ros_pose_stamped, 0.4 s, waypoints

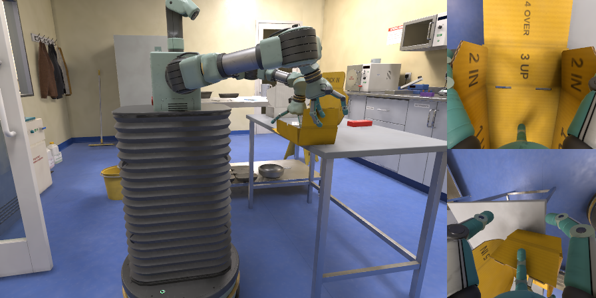R 572 -204 932, 44 -2 -90, -72 60 -36, 93, tips 0 -60 147, 46 27 146, -44 26 147. L 592 138 828, 0 29 -96, 87 47 14, 142, tips 0 109 127, 94 -54 130, -96 -55 128. Base. Camera 9 -1133 1071, 17 95 -25, 98 -17 -1
right_pose: {position: {x: 0.5717, y: -0.2037, z: 0.9324}, orientation: {x: -0.434, y: 0.873, z: -0.107, w: 0.196}}
right_gripper: {position: 0.0934}
right_thumb: {thumb_x: 0.0000, thumb_y: -0.0600, thumb_z: 0.1466}
right_index: {index_x: 0.0460, index_y: 0.0265, index_z: 0.1464}
right_middle: {middle_x: -0.0441, middle_y: 0.0256, middle_z: 0.1466}
left_pose: {position: {x: 0.5921, y: 0.1378, z: 0.8277}, orientation: {x: -0.500, y: -0.854, z: -0.125, w: 0.074}}
left_gripper: {position: 0.1421}
left_thumb: {thumb_x: 0.0000, thumb_y: 0.1091, thumb_z: 0.1269}
left_index: {index_x: 0.0935, index_y: -0.0539, index_z: 0.1301}
left_middle: {middle_x: -0.0957, middle_y: -0.0551, middle_z: 0.1284}
base: {forward: 0.0000, left: 0.0000, turn_left: 0.000}

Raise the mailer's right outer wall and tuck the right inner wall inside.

right_pose: {position: {x: 0.5859, y: -0.1632, z: 0.9291}, orientation: {x: -0.433, y: 0.861, z: -0.130, w: 0.233}}
right_gripper: {position: 0.0634}
right_thumb: {thumb_x: 0.0000, thumb_y: -0.0440, thumb_z: 0.1457}
right_index: {index_x: 0.0258, index_y: 0.0150, index_z: 0.1435}
right_middle: {middle_x: -0.0262, middle_y: 0.0152, middle_z: 0.1435}
left_pose: {position: {x: 0.5907, y: 0.1395, z: 0.8156}, orientation: {x: -0.499, y: -0.851, z: -0.140, w: 0.090}}
left_thumb: {thumb_x: 0.0000, thumb_y: 0.1085, thumb_z: 0.1277}
left_index: {index_x: 0.0955, index_y: -0.0558, index_z: 0.1282}
left_middle: {middle_x: -0.0944, middle_y: -0.0519, middle_z: 0.1307}
base: {forward: 0.0000, left: 0.0001, turn_left: 0.000}
